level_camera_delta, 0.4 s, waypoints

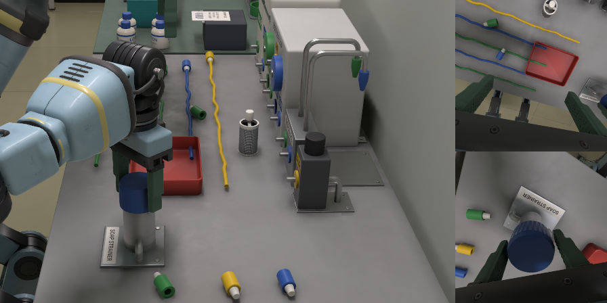R -119 619 997, 0 100 0, -71 0 71, 67. L -96 446 1315, 0 100 0, 17 0 -98, 110. Camera 721, 1 48 88, 100 -3 0

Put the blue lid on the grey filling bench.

R500500500501588499500 L500500500
